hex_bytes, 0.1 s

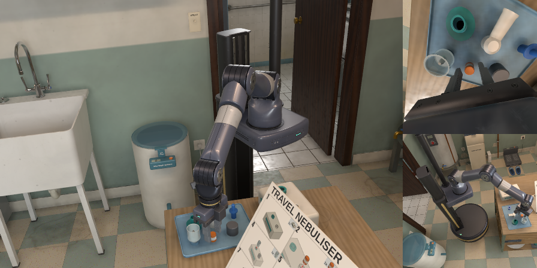R -23 804 864, 0 100 -1, 64 0 77, 40. Base. Camera 834, -3 47 88, 100 7 0

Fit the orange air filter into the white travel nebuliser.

800800800800800800D5B800800800
